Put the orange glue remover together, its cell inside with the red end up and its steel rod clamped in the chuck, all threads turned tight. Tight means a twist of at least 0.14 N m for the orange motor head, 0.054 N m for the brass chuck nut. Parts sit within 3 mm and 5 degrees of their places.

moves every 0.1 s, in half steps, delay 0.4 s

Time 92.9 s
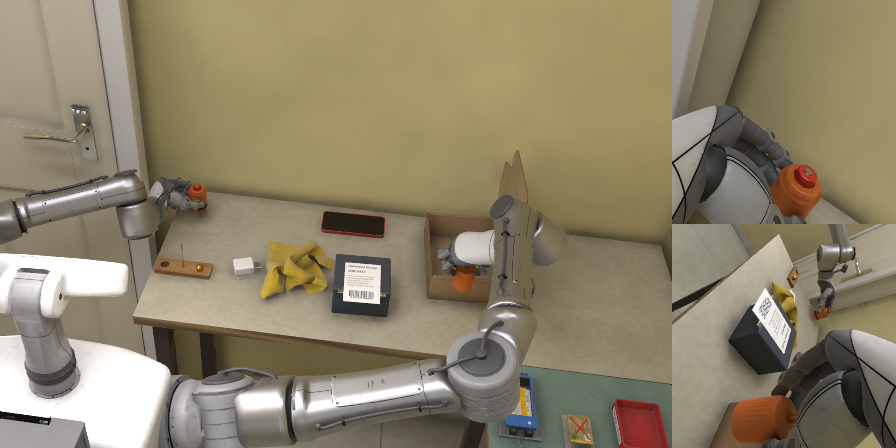C540 R579768539512586549403501523035t514525634i526577636m507575635r489547560e565721433 L434795619572550547554501416035t514476634i526425635m507424636r489453560e334761538

R390498533499492502500t501521495 L489498462501526498500t502479494
R392498534500492500500t501521495 L487500465500526500500t502479494
R392498534502492501500t501521495 L486498469500526500500t502479494
R393498532502492501500t501520495 L486496469500526500500t502479495
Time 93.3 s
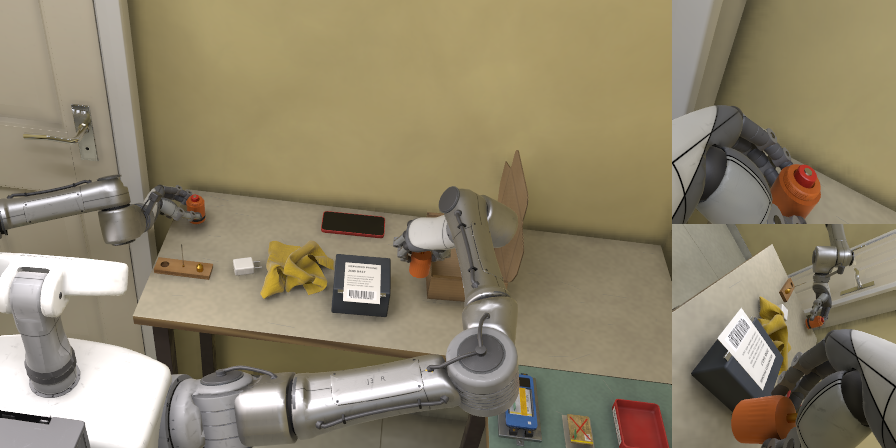C540 R554767548509587549401501517035t514525634i526577636m507575635r489547560e565721435 L434795608581550532536500407035t514476634i526425635m506424636r489453560e323759535

R391496531502492501500t501520495e494518561 L486496467500526500500t502479495
R392496534502492501500t501521495e490514564 L486498467498526499500t502479495
R392496534502492501500t501521495 L487498470498524499500t502478495
R392496534500492500500t501521495 L488496473500522500500t502478495
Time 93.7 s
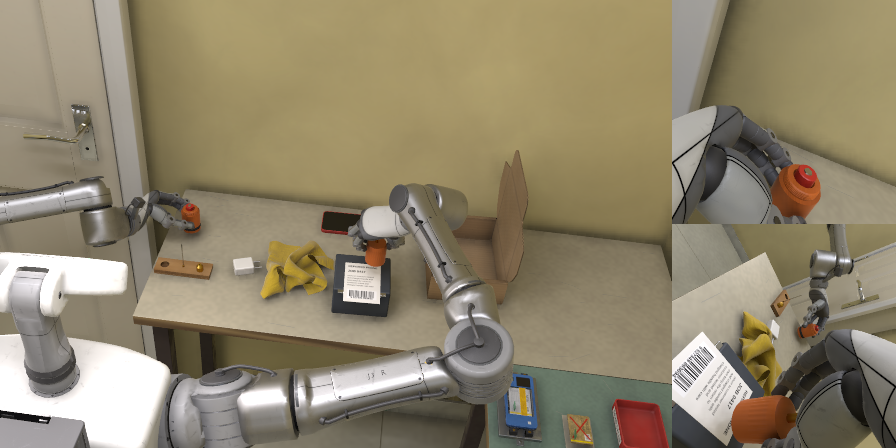C540 R531767555506587549401501511035t514525634i526577636m507575635r489547560e565725444 L432796601585550517519500402035t514476634i526425635m506425636r489453560e316754533

R393498532500492500500t501520495 L490496473500520500500t502478495
R393498532502492501500t500521495 L490498478500518500500t502478495
R393498532502492501500t500521495e469514581 L492500483500514500500t502478494
R391498531502492501500t500521495e465512581 L492506488500510500500t502478494
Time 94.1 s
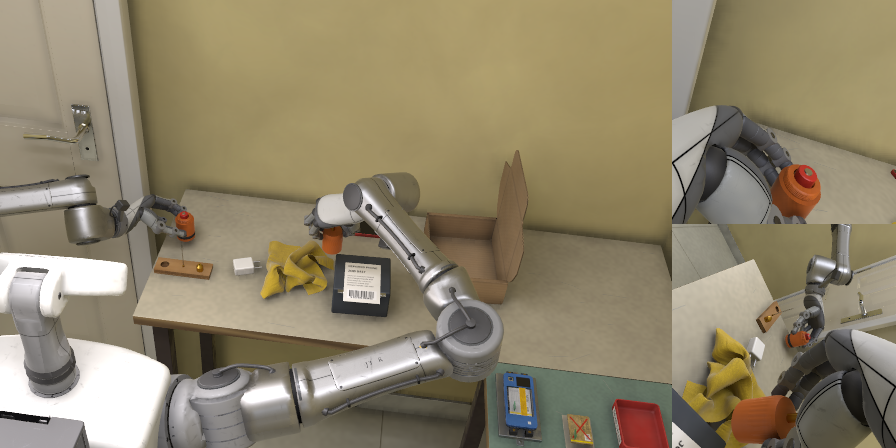C540 R511767562504587550400500507035t514525634i526577636m507575635r489547560e564727454 L430796595587550503504500400035t514476634i526425635m506425635r489453560e312749532

R390496533502492501500t500521494e457508584 L495512491t502478494
R392496534502492501500t500521494 L498512495t502478494
R393496532502492501500t500521495 L499508497t502479495
R395498533502492501500t500520495 L499502497t502479495
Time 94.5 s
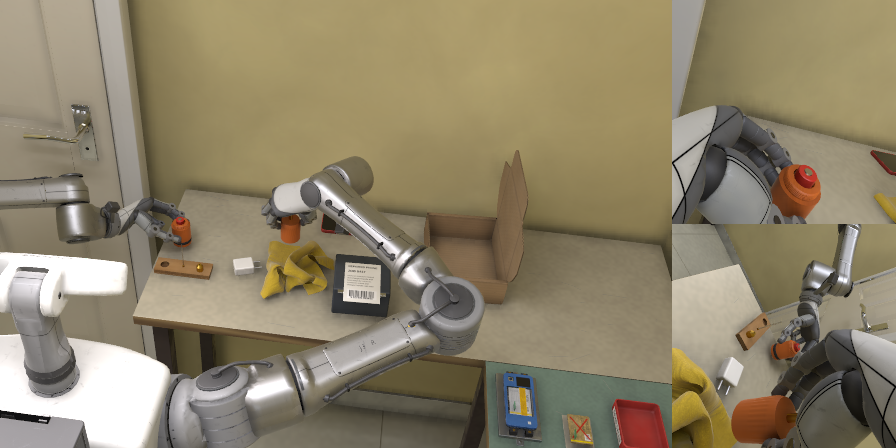C540 R486767570501587550400501500035t514525634i526577636m507575635r489547560e557730474 L428796590586550493492500400035t514476634i526425635m506425635r489453560e312739532

R395498533502494501500t500520495 Lt502479494
R393498532500494500500t500520495e429504577 Lt502479494
R395500531500492500500t500520495e428504570 Lt502479494
R400504531502492501500t500520495e426506565 Lt502479495
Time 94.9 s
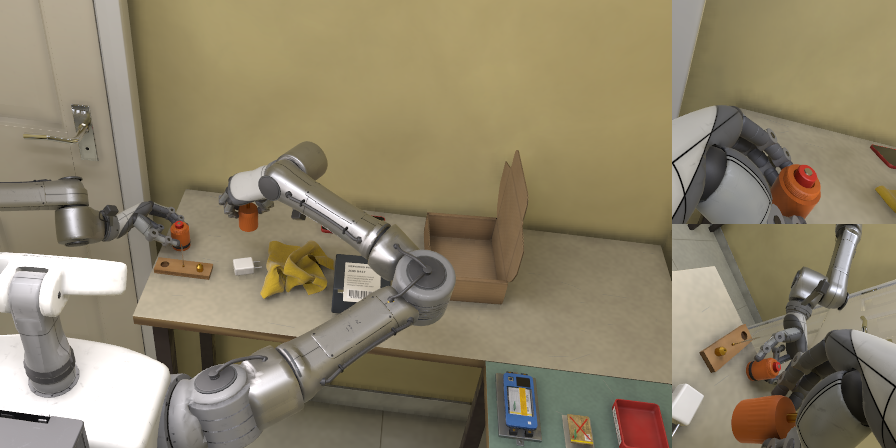C540 R466767577498587550400500495035t514525634i526577636m507575635r489547560e549732487 L428798590586550492491500400035t514476634i526425635m506425635r489453560e312740532

R413514526502490501500t500520495 Lt502479495
R434526518502486501500t500520495 Lt502479495
R455534512502484501500t500520495 Lt502478495
R472532507501488503500t500520495 Lt502478495
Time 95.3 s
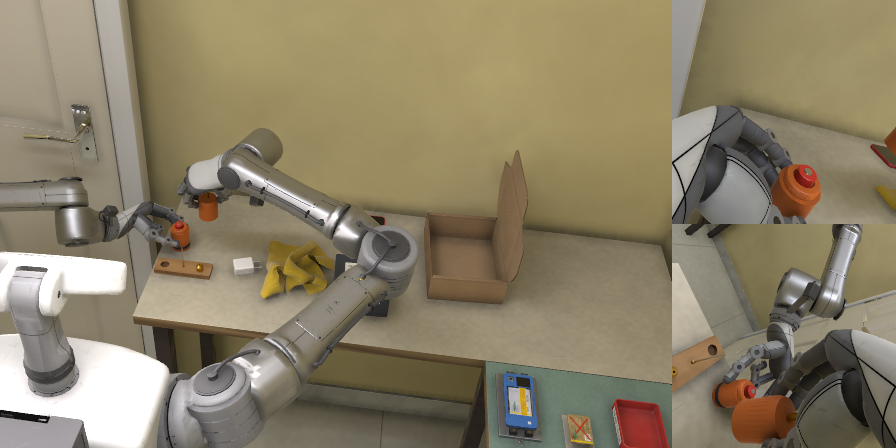C540 R444767585496587549401501490035t514525634i526577636m507575635r489547560e535733503 L428798590586550492491500400035t514476634i526425635m506425635r489453560e312740532

R483520503501492503500t500520495 Lt502478495
R492508498t500520495 Lt502478495
Rt500520495 Lt502478494
Rt500520495 Lt502478494
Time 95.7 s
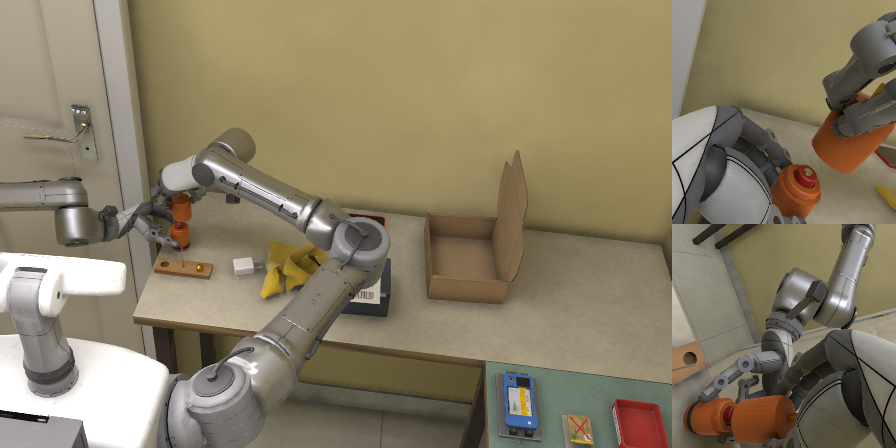C540 R430774589490587549402500480035t514525634i526577636m507575635r489547560e523738513 L428798590586550492491500400035t514476634i526425635m506425635r489453560e312740532

Rt500520495 Lt502478494
Rt500520495i498487497 Lt502479495i498511497
Rt500520495 Lt502479495
R503498497t500520495 L503498497t502479495
Rt500520495 L504498495t502478495
R503498497t500520495 Lt502478495
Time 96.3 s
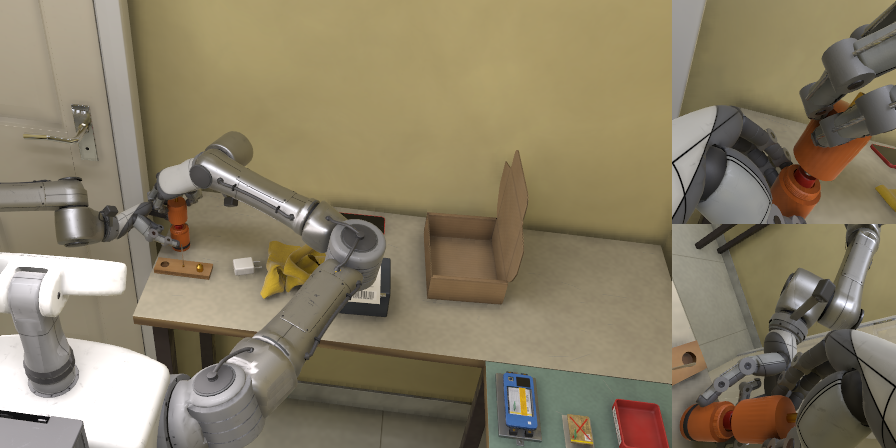C540 R429775589489587549402500478035t514525634i526577636m507575635r489547560e522739513 L428798590586550492491500400035t514476634i526425635m506425635r489453560e312740532

Rt500520495 Lt502478495
Rt500520495 Lt502478495m500510497
Rt499520495 Lt503476493i499511497m500511496
Rt499520495m500492498 L499502497t504463487i498518495m500517493
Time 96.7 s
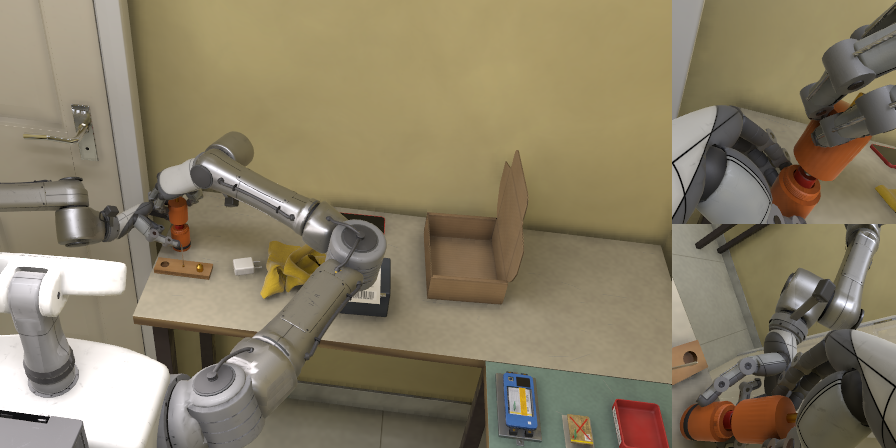C540 R430776589489587549402500478035t514525634i526577636m507575635r489547560e522739513 L428798590586550492491500400035t514476634i525425635m506425635r489453560e312741532

Rt499520495 L501508498t505458483i498521493m500520491
Rt499520495 L501514498t505457483i498522493m499522491
Rt499520495m500492497 L501516498t505457483
Rt499520495 L501518498t505458483
Rt499520495 Lt505458483
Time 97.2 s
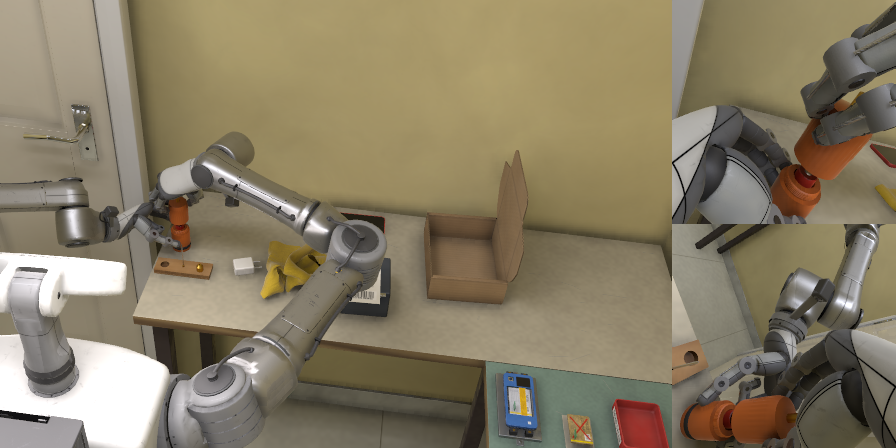C540 R430775589489587549402500478035t514525634i526577636m507575635r489547560e522739513 L428799590586550492491500400034t514475634i526425635m507425635r489453560e312741532

Rt499520495 L501516498t505458483
Rt499520495 Lt505458483
Rt499520495 Lt505458483
Rt499520495 Lt505458483
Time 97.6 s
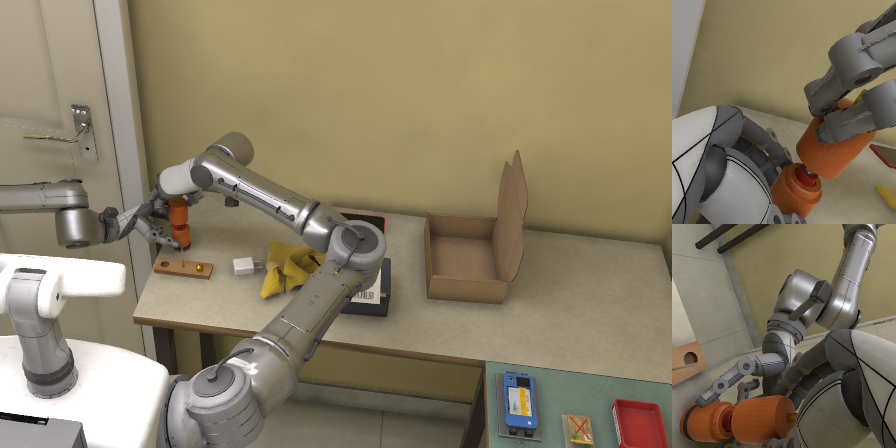C540 R430775589489587549402500478035t514525634i526577636m507575635r489547560e522739513 L428799590587549492491500400034t514475634i527425635m507425635r489453560e312742532

Rt499520495 Lt505458483
Rt499520495 Lt505458483
Rt499520495 Lt505458483
Rt499520495 Lt505458483
Rt499520495 Lt505458483
R500502500498500499500t499520495 Lt505458483
R502508501494500499500t499520495 Lt505458483
R502514501491500500500t499520495 Lt505458483
R502516501492500498500t499520495 Lt505458483
R500516500t499520495 Lt505458483
R500516500t499520495 Lt505458483
R501516498t499520495 Lt505458483
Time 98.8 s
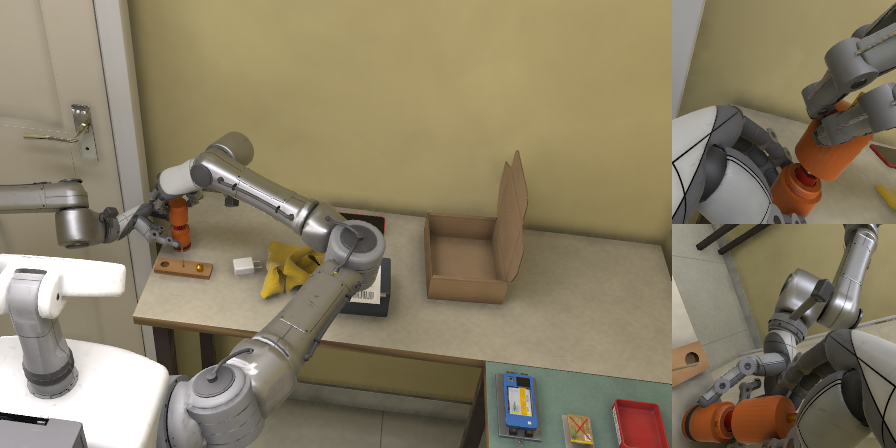C540 R430776589489588547402500478035t514525634i526577636m507575635r489547560e522739513 L428799590587549492491500400034t514475634i527425635m507425635r489453560e312742532

R501514498t499520495 Lt505458483
Rt499520495 Lt505458483
Rt499520495 Lt505458483
Rt499521495i499488497 Lt505458483i496522493
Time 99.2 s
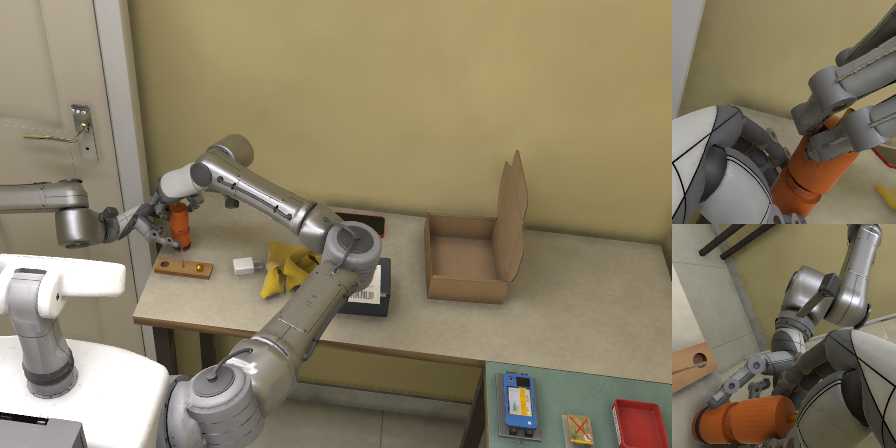C540 R430780589490589544402500478035t514525634i526577636m507575635r489547560e521741514 L428799590587549492491500400034t514475634i527425635m507425635r489453560e312742532

R501498498t499521495 Lt505458483
Rt499518495i499490497m500493498 Lt505458483
Rt499508498i499496499m500497499 Lt505458483
Rt500499500i499500500m500501500 Lt505458483
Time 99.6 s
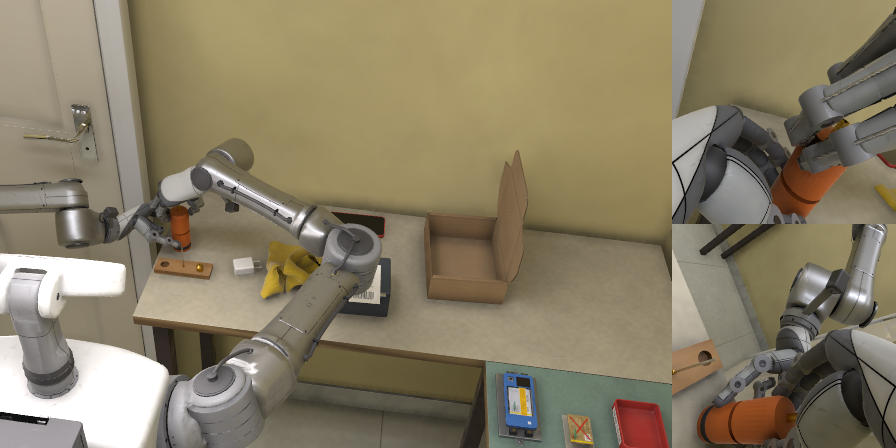C540 R430782589490589544402500478035t514525634i525576636m507575635r489547560e521742514 L428799590587549492491500400034t514475634i527425635m507425635r489453560e312742532

R501496498i500501500 Lt505458483
R503494499i500501500m500501500 Lt505458483
R502496501496496498500t500500499i500501500m500501500 Lt505458483
R502498501491492496500t500498500i500502500m500502500 Lt505458483
R499498502487488494500t499495500i500506500m500506500r500499502 Lt505458483
R499498502484484492500t499495500i500505500m500507500r500498506 Lt505458483
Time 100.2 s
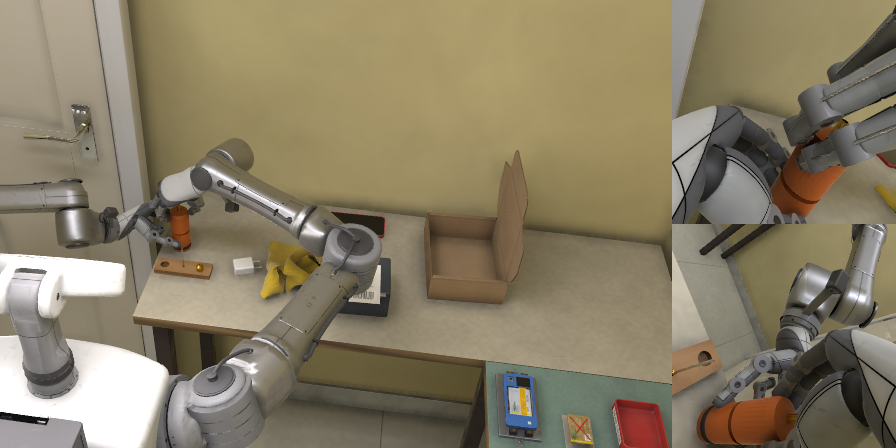C540 R430782589490589544402500478038t514523634i526578636m507577635r489547560e521742514 L428799590587549492491500400034t514475634i526425635m507425635r489453560e312742532

R498498504480480491500m500505500r500497507 Lt505458483
R498500504476478489500t500499500m500501500r500498507 Lt505458483
R498500504475476486500r500499505 Lt505458483
R498500504475476486500 Lt505458483
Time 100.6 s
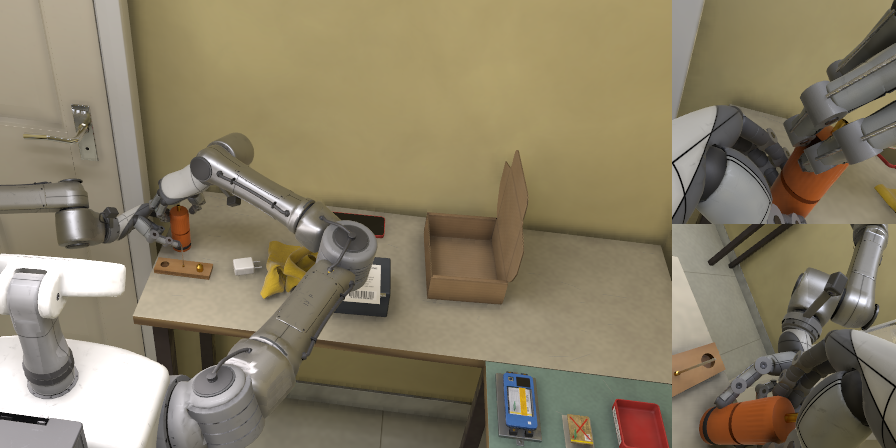C540 R430781589490592539404501473043t514521634i526581636m507580635r489547560e517741516 L428799590587549492491500400034t514475634i526425635m507425635r489453560e312742532

R499500502475478486500r500500502 Lt505458483
R499500502477478487500 Lt505458483
R499500502481480489500 Lt505458483
R499502502484484491500 Lt505458483
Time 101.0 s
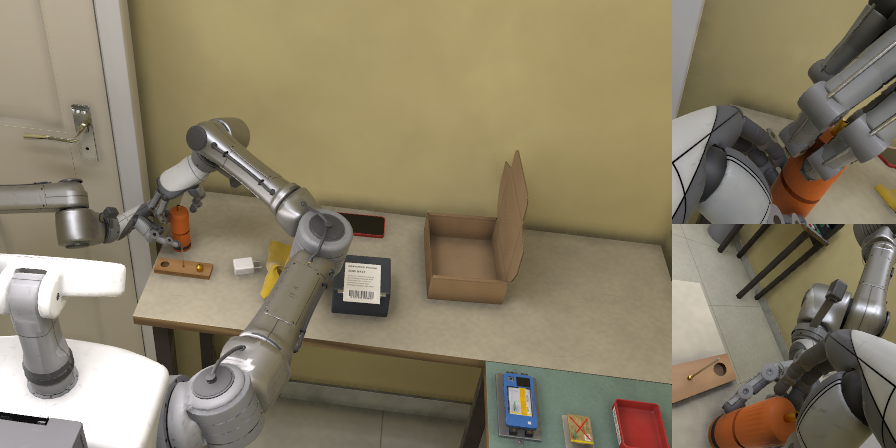C540 R430782589492597522409502458050t513518634i526584636m507584635r489544569e505739522 L428799590587549492491500400034t514475634i526425635m507425635r489453560e312742532

R500502500490492493500 Lt505458483
R501500498495496496500 Lt505458483
Lt505458483
Lt505458483
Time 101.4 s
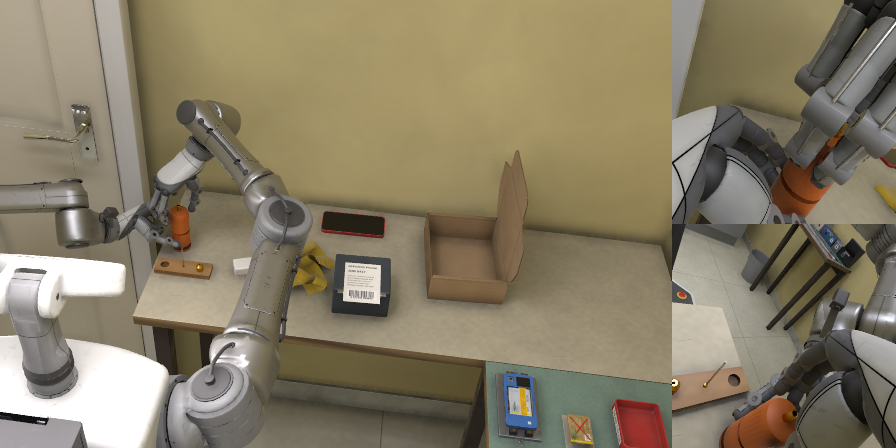C540 R430782589497600505418500443050t513518634i526584636m507584635r489544571e486737526 L428799590587549492491500400034t514475634i526425635m507425635r489453560e312742532

Lt505458483
Lt505458483
R503500499 Lt505458483
Lt505458483
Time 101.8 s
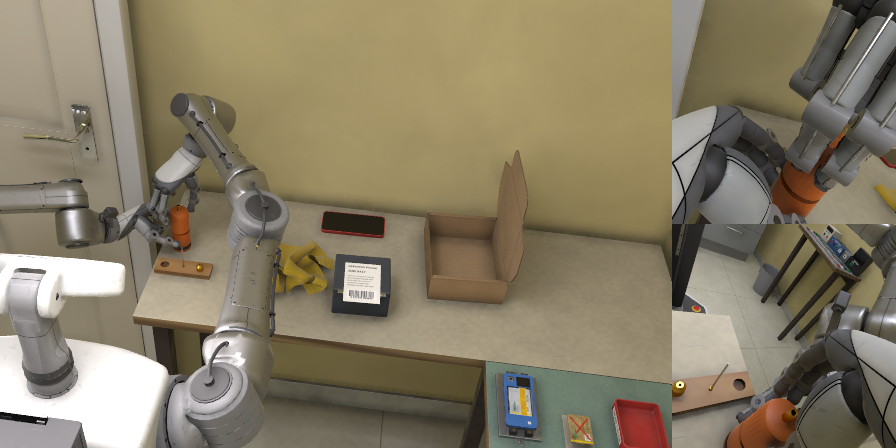C540 R429782589500600500420500440050t513518634i526584636m507584635r489544571e478736527 L428799590587549492491500400034t514475634i526425635m507425635r489453560e312742532

Lt505458483
Lt505458483
Lt505458483
Lt505458483
R503500497500502500500t500503500i500497500m500497500 Lt505458483
R502500496500504500500t501506500i500493500m500494500 Lt505458483
R502502496500512500500t501509500i500490500m500491500 Lt505458483
R501502498500532500500t501509500i500494500m500495500e551498495 Lt505458483
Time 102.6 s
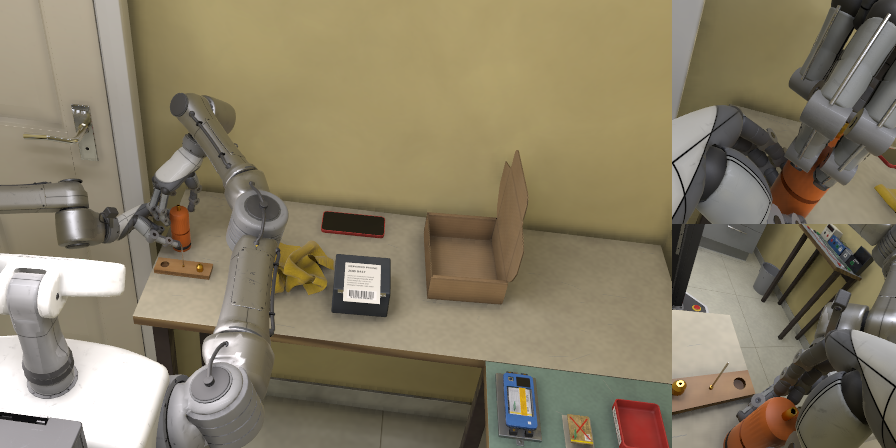C540 R430782589500600500420500440050t513518634i526584636m507584635r489544571e477735527 L428799590587549492491500400034t514475634i526425635m507425635r489453560e312742532

R503500499500554500500t500498500i500494500m500495500 Lt505458483
R503498497501576503500t500502499i499497499m500498499 Lt505458483
R503500497501592503500t500508498i499495498m500496498r500500498 Lt505458483
R503500497501598503500t501516497i499494498m499495498r500500497 Lt505458483
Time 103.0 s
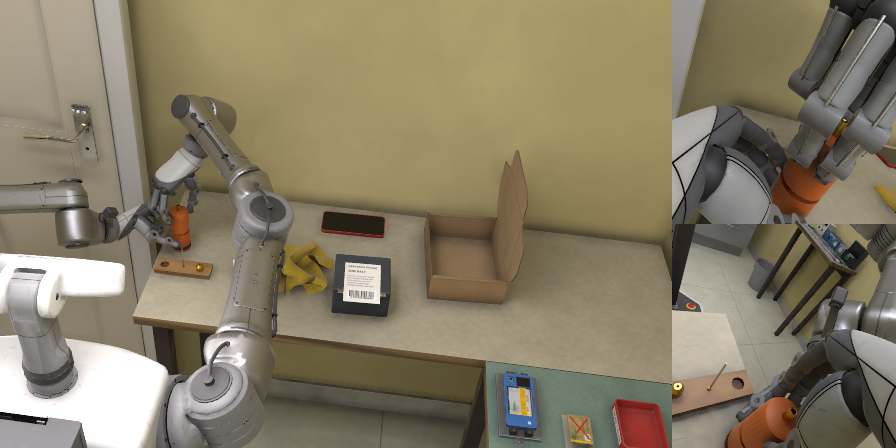C540 R429782590501600500414501449037t514523634i526576636m507576636r489544571e484735527 L428799590587549492491500400034t514475634i526425635m507425635r489453560e312742532

R503498497501600503500t501514497m499494498r500500497e586460462 Lt505458483
R501498498501598503500t501513497i499492498m500493498r500500497 Lt505458483
R501498498501594503500t501513498r500500497 Lt505458483
R499498497502594501500t500512498r500500497 Lt505458483
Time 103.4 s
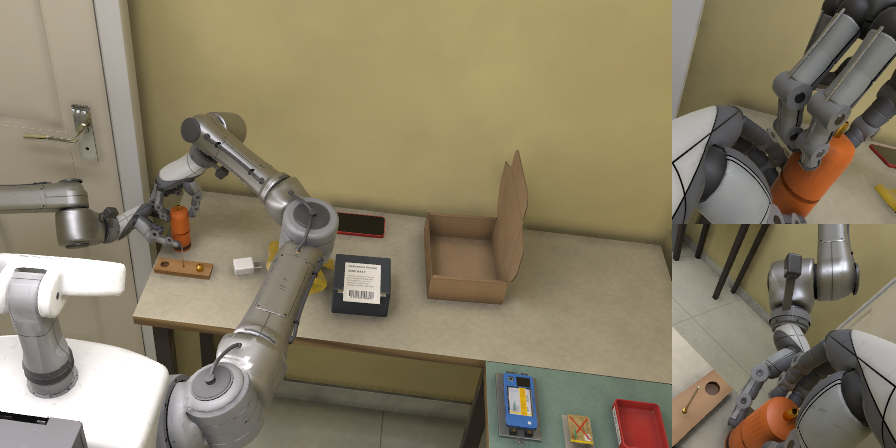C540 R430782589502600500400502499036t514523634i526575635m507576635r489544570e501735523 L428799590587549492491500400034t514475634i526425635m507425635r489453560e312742532

R500498496502594501500t500513498i499492499r500500497 Lt505458483
R500500496504596502500t500513498r500501497 Lt505458483
R499500497504598502500t500512498r500501497 Lt505458483
R498500499502600501500t500512498m499492498e448492522 Lt505458483
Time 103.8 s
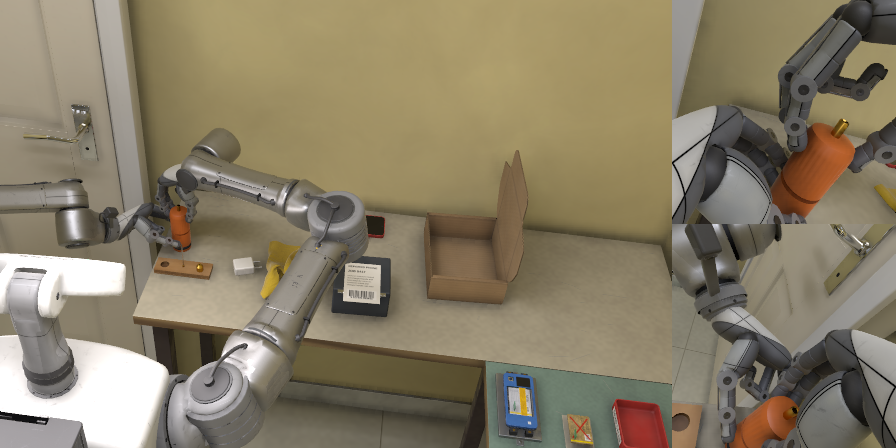C540 R430782589501600499428502569035t514525634i526575635m507576635r489544566e515722515 L428799590587549492491500400034t514475634i526425635m507425635r489453560e312742532

R498500499500600500500t500512498i498491498r500501498 Lt505458483
R498500499501598498500t500512498 L501516498499500502500t505458483
R501500498501600498500t500512497r500501499e406490527 Lt505458483
R501500498501600498500t500512497i499491498r500501499 Lt505458483
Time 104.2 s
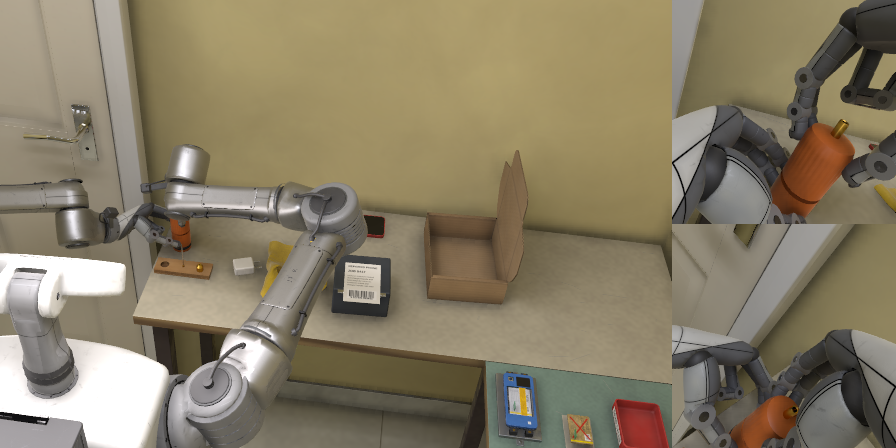C540 R430782589500600500481500598035t514525634i526576636m507576635r489545562e512720516 L428799590587549492491500400034t514475634i526425635m507425635r489453560e312742532

R499500497499600497500t500512497 Lt505458483
R499500497499600497500t500512497e394512519 Lt505458483
R499500497499590497500t500512497e397492508 Lt505458483
R499498497499554497500t500512497 Lt505458483
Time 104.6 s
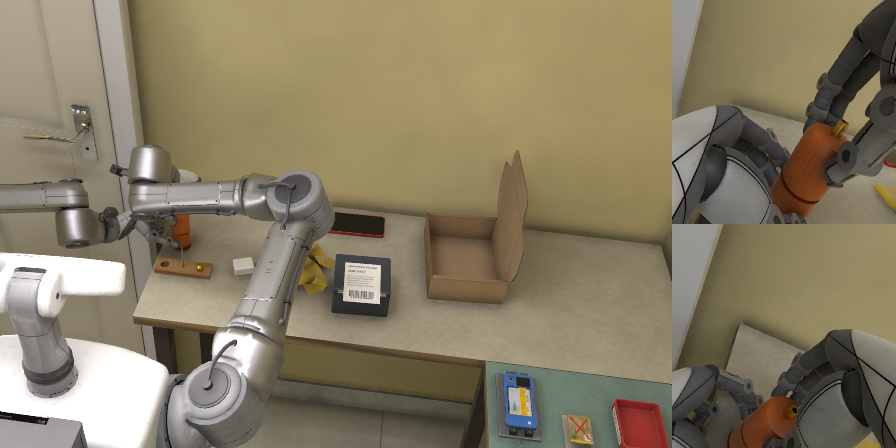C540 R430782589499600500557500582035t514525634i526576636m506576635r489546560e493718522 L428799590587549492490500400034t514475634i526425635m507425635r489453560e313741532

R499498497499520497500t500512498 Lt505458483
Rt500512498 L501516498t505458483
Rt499512498 Lt505458483
R499498497500500500500t500509498i499494498m500495498 Lt505458483
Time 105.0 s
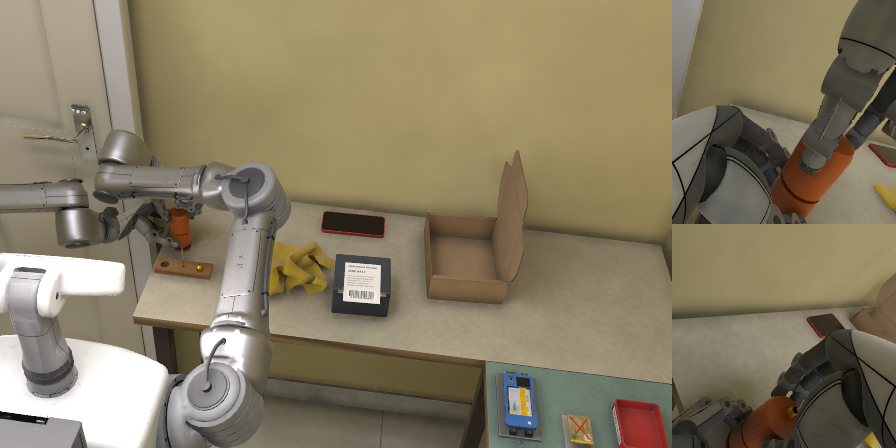C540 R430782589499600500592500539035t514525634i526576636m506576635r489546560e478718524 L428799590587549492490500400034t514475634i526425635m507425635r489453560e313741532

R499498497500498500500t500503500i500498500m500499500 Lt505458483
R499498497500492500500t500499500i500501500m500501500 Lt505458483
R501498498500472500500 Lt505458483
R501500498500450500500t500499500i500501500m500501500e543486493 Lt505458483
R503500499500428500500t500499500 Lt505458483
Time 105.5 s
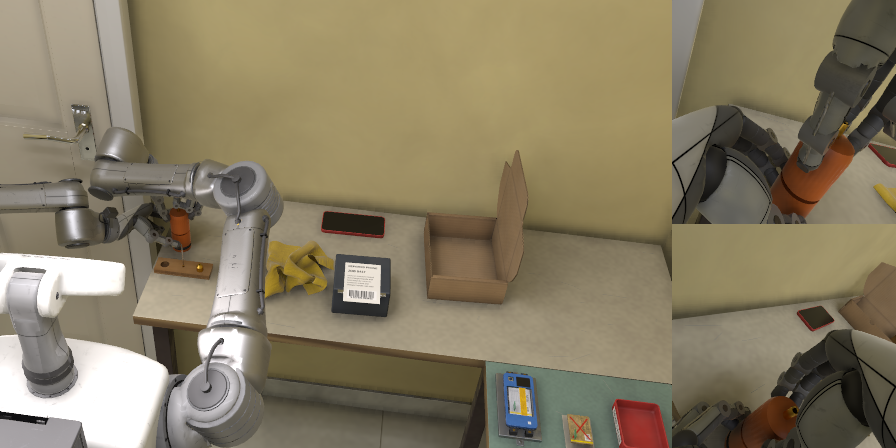C540 R430782589500600500593500536035t514525634i526576635m506576635r489546560e474717524 L428799590587549492490500400034t514475634i526425635m507425635r489453560e312741532

R503498499500412500500t499496500i500503500m500503500 Lt505458483
R503500499499404502500i500503500m500504500 Lt505458483
R503500499499402502500t500498500r500500501e596506478 L501518498t505458483
R503500499499402502500i500502500r500498505 Lt505458483
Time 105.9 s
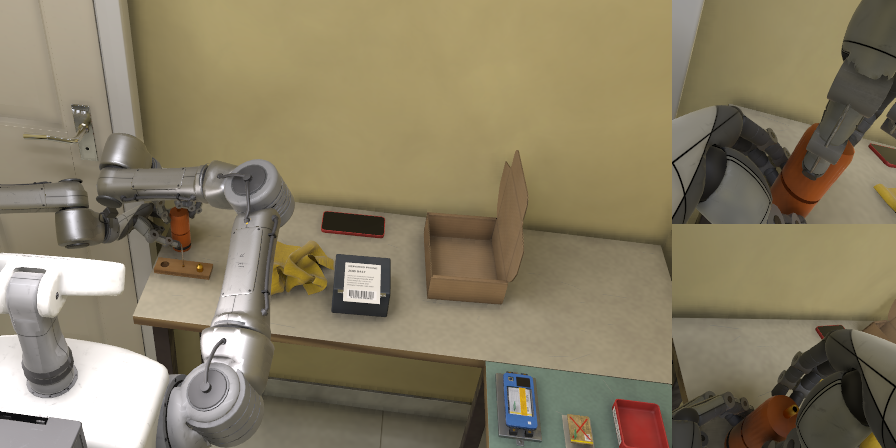C540 R429782589501600500576499564039t514523634i526578636m506578636r489546560e483714523 L428799590587549492491500400034t514475634i526425635m507425635r489453560e312741532

R503498499501400503500r500497507e582510474 Lt505458483
R504500500499402502500r500497507 Lt505458483
R504500502499404502500r500499506 Lt505458483
R504500502498406504500r500500504 Lt505458483
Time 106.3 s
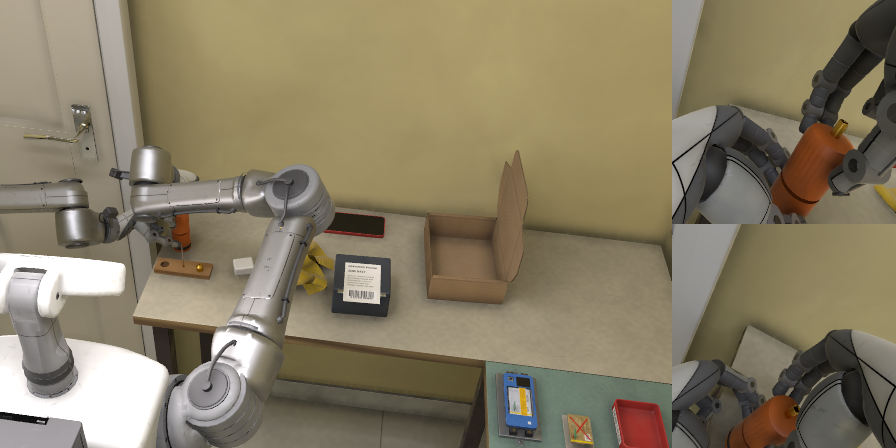C540 R429782589501600500525500597045t514520634i526581636m506582636r489546561e497715520 L428799590587549492491500400034t514475634i526425635m507425635r489453560e312741532

R503498503500410504500 Lt505458483
R503498503501412503500 Lt505458483
R501500503499412502500r500500501e493564519 Lt505458483
R500500500497408501500 Lt505458483
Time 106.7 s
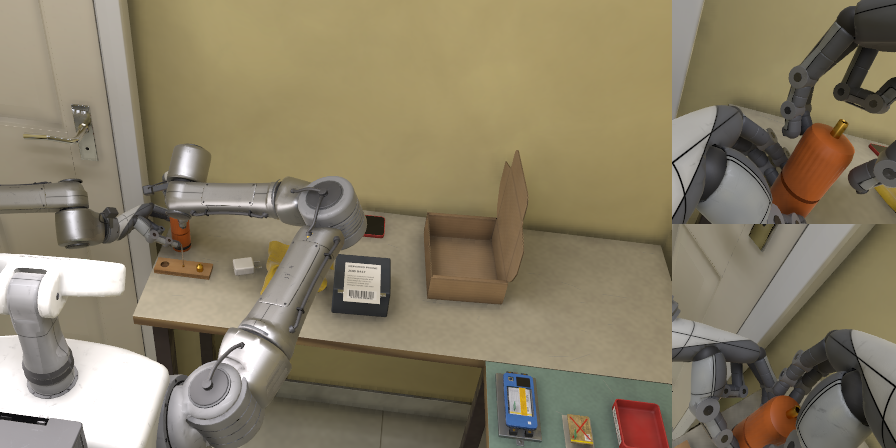C540 R429783589502600500449501586046t514520634i526582636m506582636r489543570e513717515 L428799590587549492491500400034t514475634i526425635m507425635r489453560e312741532

R503500499497404501500 Lt505458483
R501498498497402501500 Lt505458483
R498500499497400501500 Lt505458483
R498502499498402499500 Lt505458483
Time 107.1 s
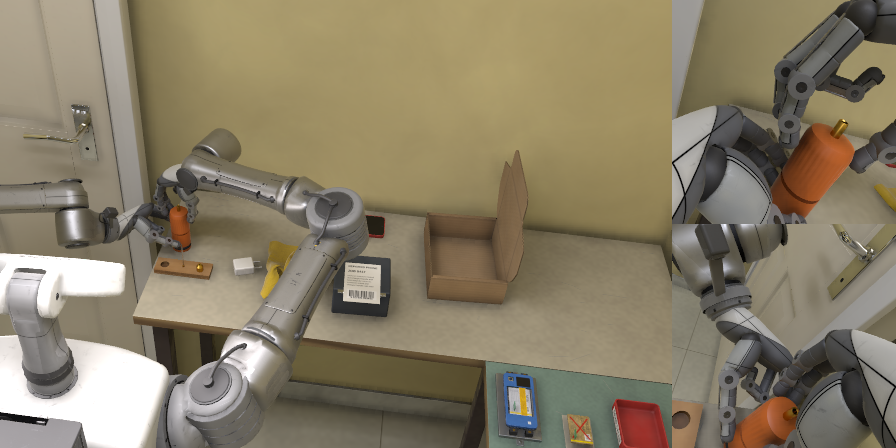C540 R430783589501600501407501538046t514520634i526582636m506582636r489543571e512727517 L428799590587549492491500400034t514475634i526425635m507425635r489453560e312741532

R499502497498402499500e339494534 Lt505458483
R500500496496430498500 Lt505458483
R500498496497468497500 Lt505458483
R504498495499492497500 Lt505458483
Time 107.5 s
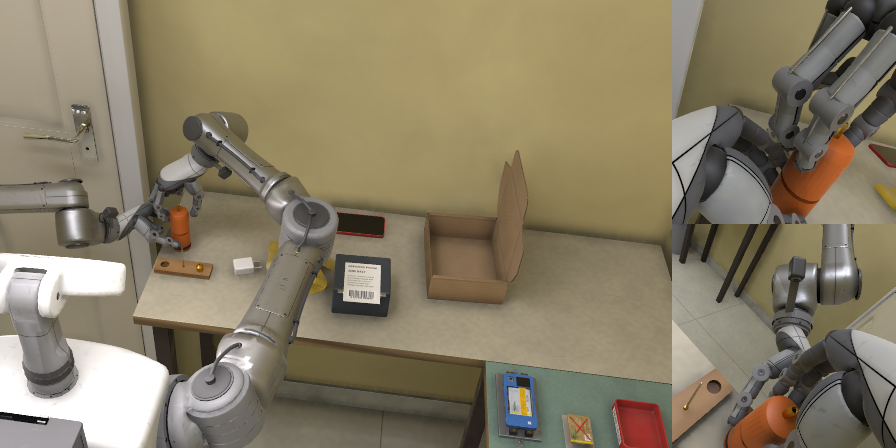C540 R430782590500600501403500477046t514520634i526582636m506582636r489543571e501735523 L428799590587549492491500400034t514475634i526425635m507425635r489453560e312741532

Lt505458483
R502500496i499498499m501498499 Lt505458483
Rt501504500i499494499m501495499 Lt505458483
R501500498500504500500t501505500i500494500m500494500 Lt505458483
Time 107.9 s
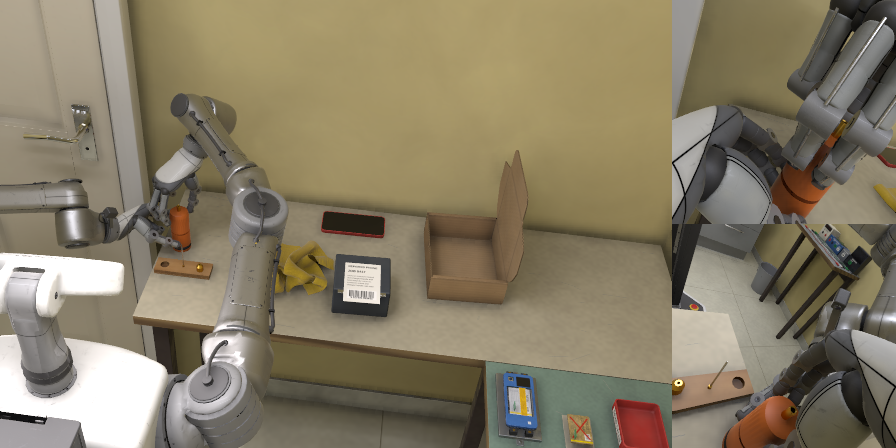C540 R430782590500600500420500440046t514520634i526582636m506582636r489543571e478734527 L428799590587549492490500400034t514475634i526425635m507425635r489453560e313741532

R503500499500520500500 Lt505458483
R503500497500540500500t500499500i500496500m500495500 Lt505458483
R503500497500564500500t500501500i500499500m500499500 Lt505458483
R503500497500586500500t501507499i499497499m500497499r500500499e616488474 Lt505458483
